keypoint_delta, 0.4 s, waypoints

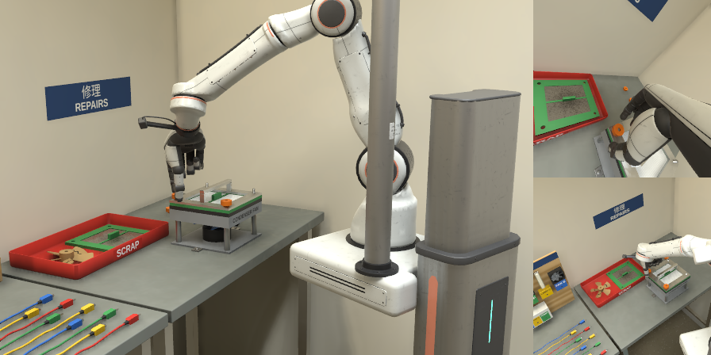R -241 455 1806, -1 100 0, -23 0 97, 37, tips 21 26 176, 22 107 178, 9 62 105, -14 57 94, -30 55 85. Base. Camera 605, 0 23 97, 100 0 0

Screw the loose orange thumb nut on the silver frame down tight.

R501502500513500511486500488t501505500i500496500m501500501r500500500l500501499 B500500500
